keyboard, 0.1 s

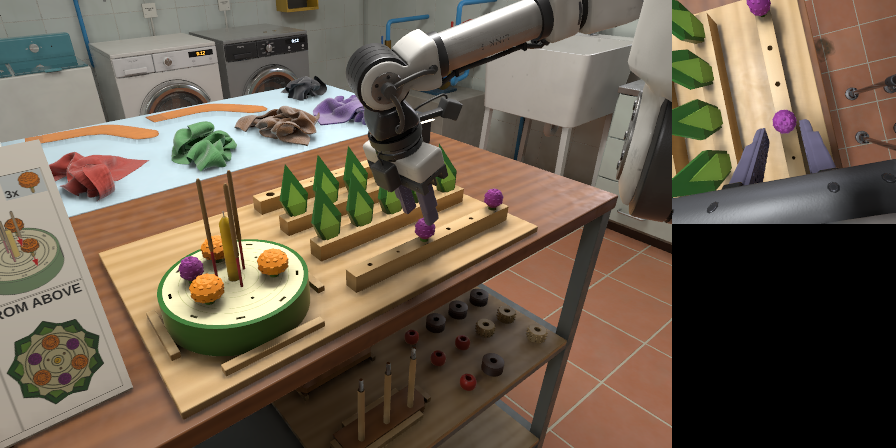R 114 335 623, 31 93 22, 58 0 -81, 36. Base. Camera 1273, -2 50 87, 100 3 0

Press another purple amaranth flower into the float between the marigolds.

> d2 f7 w1
